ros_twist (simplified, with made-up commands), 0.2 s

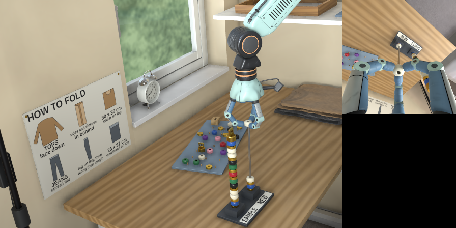R 295 330 247, -1 0 -100, -5 100 0, 19, tips 0 -18 132, 14 8 132, -15 8 132. Base. Camera -259 1373 817, 57 -72 -40, -80 -59 -10

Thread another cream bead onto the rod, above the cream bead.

twist: {linear: {x: 0.000, y: 0.001, z: -0.071}, angular: {x: 0.00, y: 0.00, z: 0.00}}
gripper: {position: 0.004}
thumb: {thumb_x: 0.000, thumb_y: 0.000, thumb_z: 0.000}
index: {index_x: 0.000, index_y: 0.000, index_z: 0.000}
middle: {middle_x: 0.000, middle_y: 0.000, middle_z: 0.000}
cmd_vel: {linear: {x: 0.000, y: 0.000}, angular: {z: 0.00}}
